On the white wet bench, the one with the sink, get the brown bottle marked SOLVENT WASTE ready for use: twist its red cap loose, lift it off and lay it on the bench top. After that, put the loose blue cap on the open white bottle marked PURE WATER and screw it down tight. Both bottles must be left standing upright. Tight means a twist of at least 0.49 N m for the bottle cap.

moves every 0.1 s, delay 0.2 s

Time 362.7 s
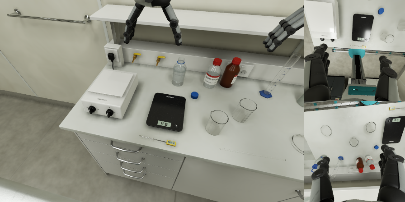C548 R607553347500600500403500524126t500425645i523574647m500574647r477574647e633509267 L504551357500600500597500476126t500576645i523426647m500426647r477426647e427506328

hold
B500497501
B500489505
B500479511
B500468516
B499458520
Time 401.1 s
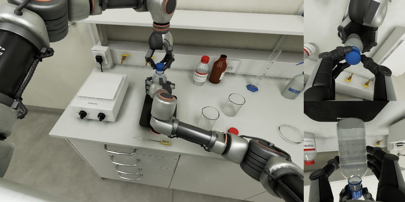C548 R512619384498538593400500498064t500456645i523535647m500538647r477536647e585613289 L512595386500600500403500477032t500522644i523486644m500472647r477484644e444528339

hold
L500502500
L500505500
L500507499
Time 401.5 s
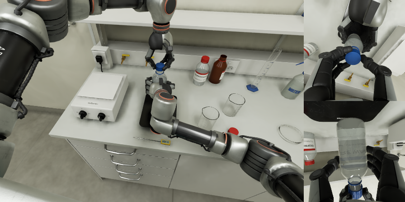C548 R512619384498538593400500498064t500456645i523535647m500538647r477536647e585613289 L512595386500600500403500477032t500522644i523486644m500472647r477484644e444528339

L500507499
hold
L500502499500502500500t500477491m500528489r500508498
L500502500500512500500
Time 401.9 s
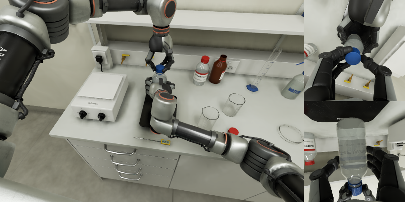C548 R512619384498538593400500498064t500456645i523535647m500538647r477536647e585613289 L512598386500600500403500477032t500522644i523487643m500473646r477485644e444529339

L500502500500523500500
L499502500500536500500
L499502501500548501500
L500502501500553501500e502504501
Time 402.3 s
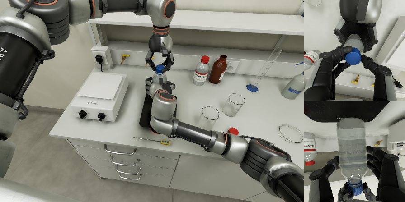C548 R512619384498538593400500498064t500456645i523535647m500538647r477536647e585613289 L512598386501600500400501510032t500523644i523487643m500473646r477485645e443530339

L500502501500553500500
L500502500500553500500
L500502500500553501500
L500502501500553501500
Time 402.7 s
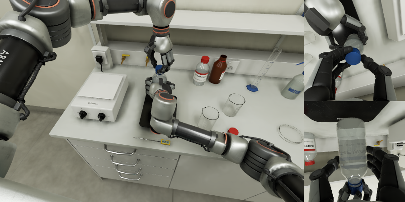C548 R512619384498538593400500498064t500456645i523535647m500538647r477536647e585613289 L512598387501600500430501571032t500523644i523487643m500473646r477485645e443532340

L501502500500553500500
L501502500500553500500
L501502500500553500500
L501502499501554500500
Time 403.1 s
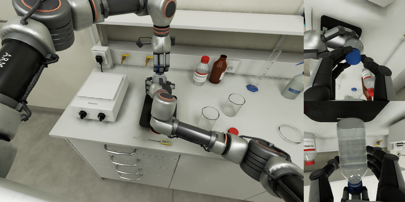C548 R512619384498538593400500498064t500456645i523535647m500538647r477536647e585613289 L513598387500600500512500599032t500523644i523487643m500473646r477485645e444535341

L501502499501554500500
L501502499500553500500e501501500
L501502499500553500500
L501502498501553500500
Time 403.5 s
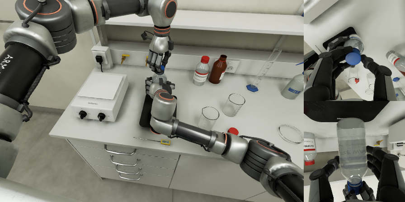C548 R512619384498538593400500498064t500456645i523535647m500538647r477536647e585613289 L513598387501600499580500560032t500523644i523487643m500473646r477485645e444536341

L500502498501553500500
L500502498500553500500
L499502498500553500500
L500502498500554500500
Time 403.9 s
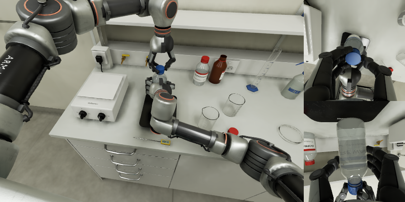C548 R512619384498538593400500498064t500456645i523535647m500538647r477536647e585613289 L513598387500600500599500485032t500523644i523487643m500473646r477485645e444538341

L500502499500554500500
L499502499500553500500
L499502498500553500500
L498502498500553500500
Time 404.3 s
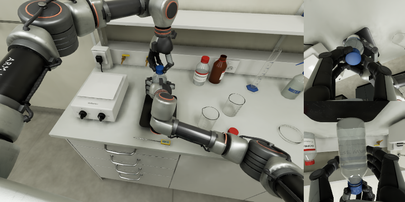C548 R512619384498538593400500498064t500456645i523535647m500538647r477536647e585613289 L513599386500600500558500419032t500523644i523487643m500473646r477485645e443539341

L498502499500552500500
L499502499500544500500
L499502499500532500500t500476490i500503499r500504497e499499500
L500502499500519500500i500506498r500499499
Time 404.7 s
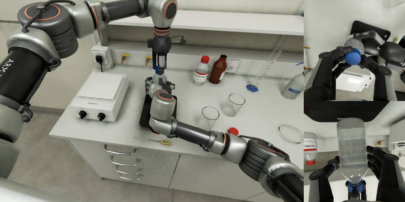C548 R512619384500538593400500500064t500456644i523536647m500538647r477537647e584613289 L513599386500600500491500400032t500523644i523485644m500473646r477490643e442541342

hold
Li500509497r500496501
L500501499
Lt500482494i500507498m500521493r500497501
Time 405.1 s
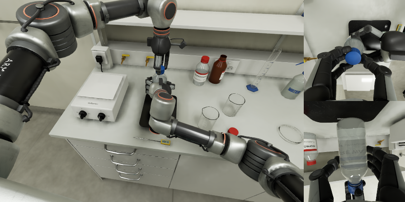C548 R512619384500538593400499500064t500456644i523536647m500538647r477537647e584614289 L512599386500600500477500403032t500523644i523484644m500473646r477491642e442540342

Lt500494498i500502499m500508498r500499500
Lt500501500i500499500m500499500
Lt500501500i500499500
Lt500502500i500499500m500499500r500497500
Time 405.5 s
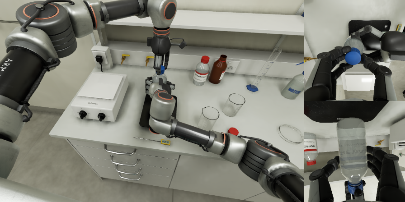C548 R512619384500538593400499500064t500456644i523536647m500538647r477537647e584614289 L512599386500600500477500403033t500523644i523483644m500472646r477492642e442540342

Lt500502500i500498500m500499500r500495501
Lt500506500i500494501m500495500r500488502
Lt500512500i500484502m500488500r500474504
Li500481502m500486500r500469505
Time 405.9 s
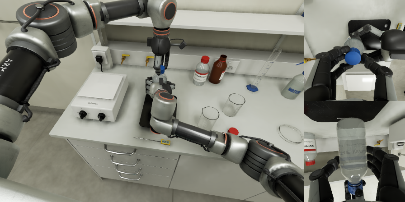C548 R512619384498538593400499498064t500456644i523535647m500538647r477536647e585613289 L512599386500600500475500403040t500526645i523479644m500469646r477491641e442540342

Li500487501m500492500r500472503
Li500496500m500499500r500490501
Lm500504500r500500501
L500499500i500501500m500506500
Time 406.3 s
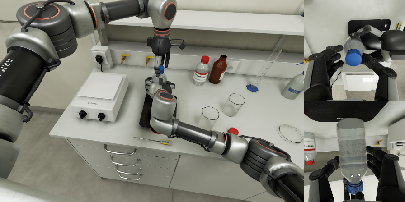C548 R512619384498538593400500498064t500456644i523535647m500538647r477537647e585613289 L513599386500600500474500403061t500536645i523463646m500458646r477460646e442540342

L500495499
L500490499
L498484499
R501499501 L496480498
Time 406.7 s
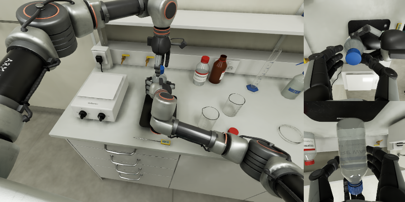C548 R512619384498538593400500498064t500456644i523535647m500538647r477537647e585613289 L513597386500600500474500403056t500537645i523464646m500463646r477464647e442539341

R503499508 L488479496
R507499516 L479480495
R511498527 L469484492
R515499536 L462486490
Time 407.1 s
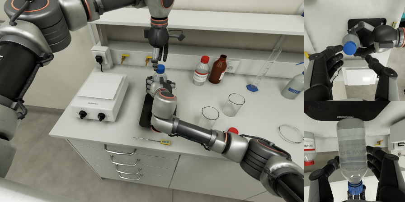C548 R513619388498538593400500498064t500456644i523535647m500538647r477537647e585612290 L507588384500600501474501403056t500537645i523464646m500463646r477464647e436535341

R518499541 L459487490
R519499544 L459487489
R519500543e494483513 L464488490
R518502539e492484512 L472491492
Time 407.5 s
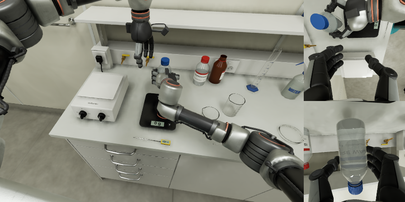C548 R521619406498538593400500498064t500456644i523535647m500538647r477537647e584607295 L490583380500600501474501403056t500537645i523464646m500463646r477464647e419532337

R515509531e490490508 L482494495
R511515522 L491497497
R506518512 L497499499
R502518504t500525496i500486497m500485497r500485497
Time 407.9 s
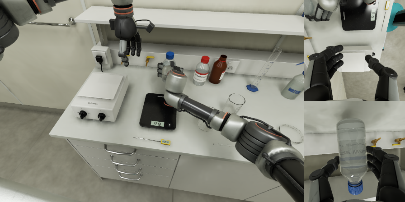C548 R528623420498538593400500498064t500456644i523535647m500538647r477537647e579602298 L481580378500600501474501403056t500537645i523464646m500463646r477464647e410531335

R500512500t500508499i500495499m500495499r500495499
R499506499t500499500i500501500m500501500r500501500
Rt500499500i500501500m500501500r500501500
Rt500499500i500502500m500502500r500502500
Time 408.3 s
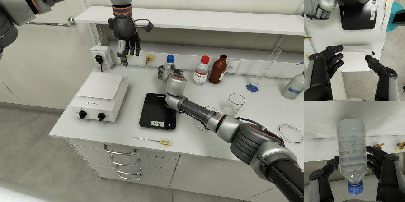C548 R528629421498537593400500498067t500454644i523536647m500539647r477538647e577604298 L481580378500600500474500403056t500537645i523464646m500463646r477464647e410531335

Rt500499500i500502500m500502500r500502500
Rt500496500i500507500m500507500r500507500 L500500500
Rt500491500i500513500m500511500r500512499
Rt500498501i500506500m500503500r500505500
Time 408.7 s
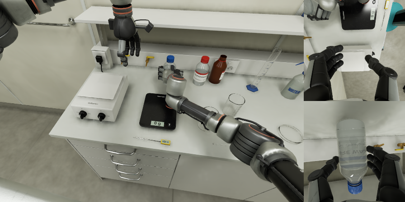C548 R528629421498537593400500498073t500451644i523539647m500542647r477541647e577604298 L481580378500600500474500403056t500537645i523464646m500463646r477464647e410531335

Rt500495501i500507500m500505500r500506500
Rt500497500i500506500m500505500r500505500
Rt500498500
hold
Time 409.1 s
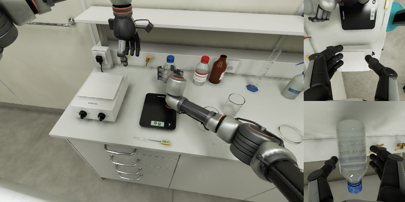C548 R528629421498537593400500498086t500446645i523549647m500549647r477549647e577604298 L481580378500600500474500403056t500537645i523464646m500463646r477464647e410531335

Rt500501500
R500500499t500499500i500502500m500501500r500502500
R500499496t500495500i500506500m500506500r500506500
R501498493
R501496484
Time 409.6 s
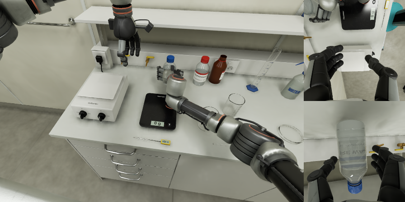C548 R528629420498537593400500498091t500445645i523554647m500553647r477554647e578604297 L481580378500600500474500403056t500537645i523464646m500463646r477464647e410531335

R501494475
R501491466
R502488459t500499500
R502485460e526506488
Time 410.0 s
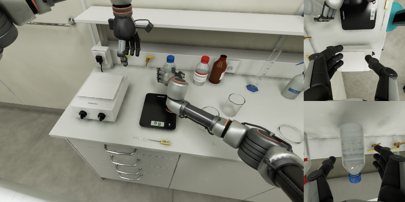C548 R528627412498537593400500498099t500441645i523558647m500558647r477558647e583607295 L481580378500600500474500403056t500537645i523464646m500463646r477464647e410531335

R501485466e521503491
R500488477
R500492486
R500495494
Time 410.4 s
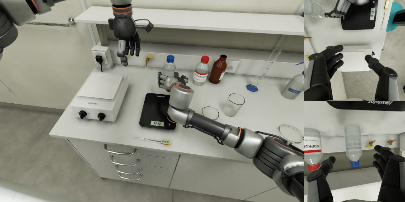C548 R529621396497537593400500497100t500441645i523558647m500558647r477558647e594610290 L481580378500600500474500403056t500537645i523464646m500463646r477464647e410531335

hold
hold
hold
hold
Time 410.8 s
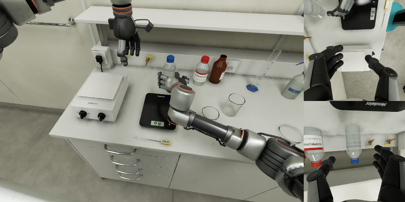C548 R529619394498537593400500498100t500441645i523558647m500558647r477558647e596610289 L481580378500600500474500403056t500537645i523464646m500463646r477464647e410531335

hold
hold
hold
hold
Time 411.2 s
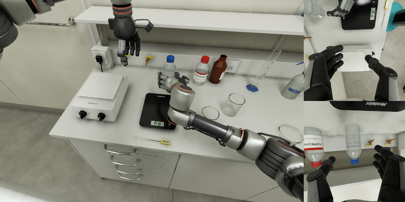C548 R529619394498537593400500498100t500441645i523558647m500558647r477558647e596610289 L481580378500600500474500403056t500537645i523464646m500463646r477464647e410531335

hold
hold
hold
hold
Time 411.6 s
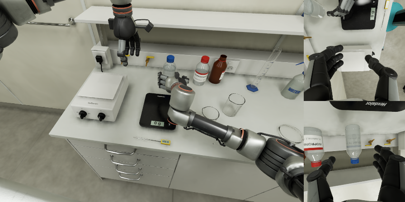C548 R529619394498537593400500498100t500441645i523558647m500558647r477558647e596610289 L481580378500600500474500403056t500537645i523464646m500463646r477464647e410531335

done
